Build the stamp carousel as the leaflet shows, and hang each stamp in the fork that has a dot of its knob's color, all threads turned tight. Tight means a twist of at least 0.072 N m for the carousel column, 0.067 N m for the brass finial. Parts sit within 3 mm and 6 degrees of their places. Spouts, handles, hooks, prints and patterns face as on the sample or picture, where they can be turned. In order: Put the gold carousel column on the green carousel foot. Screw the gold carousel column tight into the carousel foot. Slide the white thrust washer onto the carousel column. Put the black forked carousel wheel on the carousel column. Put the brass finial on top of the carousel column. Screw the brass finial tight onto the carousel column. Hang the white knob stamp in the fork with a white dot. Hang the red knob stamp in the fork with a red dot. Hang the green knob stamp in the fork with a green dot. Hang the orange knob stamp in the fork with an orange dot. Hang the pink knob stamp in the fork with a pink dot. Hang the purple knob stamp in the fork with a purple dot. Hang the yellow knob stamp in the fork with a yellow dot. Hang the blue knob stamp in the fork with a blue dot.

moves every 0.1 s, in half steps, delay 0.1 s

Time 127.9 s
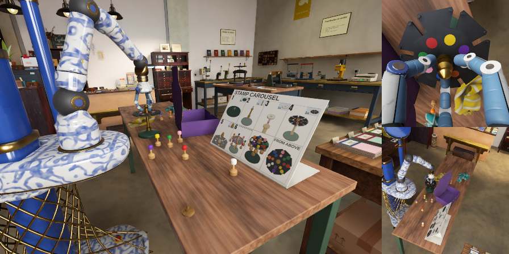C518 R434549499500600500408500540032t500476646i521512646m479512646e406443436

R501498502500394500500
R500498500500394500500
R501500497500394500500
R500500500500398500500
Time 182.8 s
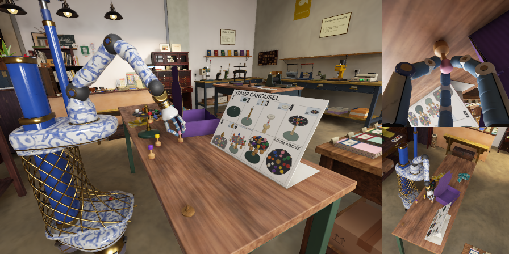C518 R482575468538592508572465560020t500483647i516509647m484509647e404465494

Rt500510495i488493493m511494494
hold
Rt500508496
hold
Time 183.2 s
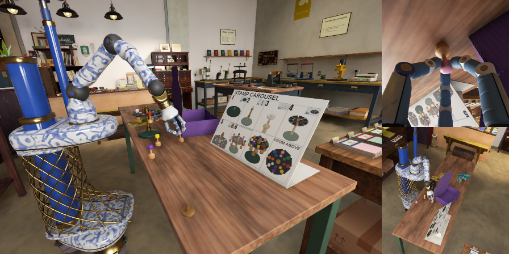C518 R482575468538592508572465560017t500485646i515509646m485508646e404465494

hold
hold
hold
R499498498
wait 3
R492494497
R483490489
R465490475
R451496467t500507497m510496496
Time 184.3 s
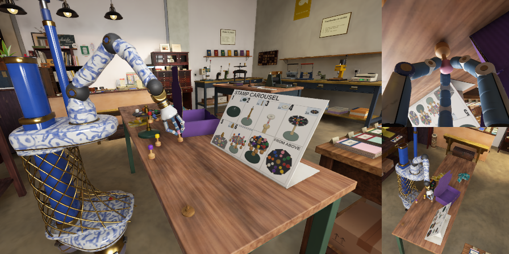C518 R480574466538592508572465560017t500485646i515509646m485508646e402463492

R453498467
R465500475
R480500486
R492500495
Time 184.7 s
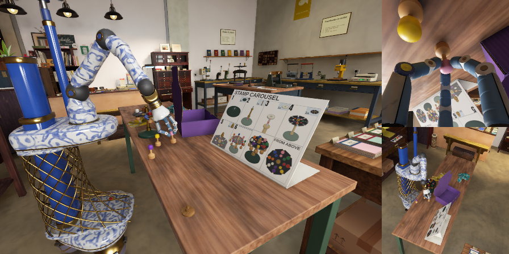C518 R471574460539592508572465560017t500484646i515509646m485509646e398460488

hold
hold
R504502500500500504500
R507504502497500510500
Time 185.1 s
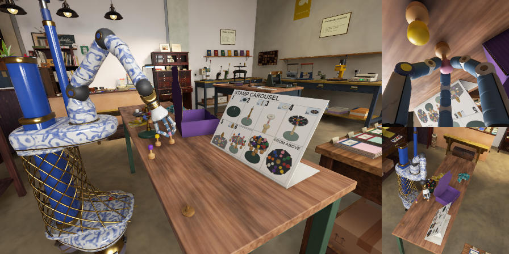C518 R471574460538592508572465560017t500484646i515509646m485509646e399460488

R508506503496500512500
R507506502496500512500
R504506500497500508500
R503506501t500506498i492495496m508498497
